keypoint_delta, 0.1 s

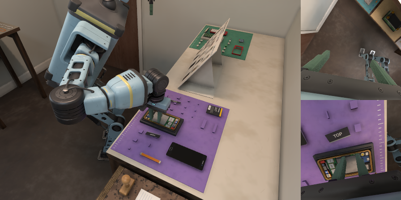R 23 649 588, 0 100 0, -89 0 45, 26. L 6 480 1451, 0 100 0, 1 0 -100, 110. Base. Camera 689, 0 68 74, 100 0 0

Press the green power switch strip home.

R507507500500500500500500500 L500500500 B500500500
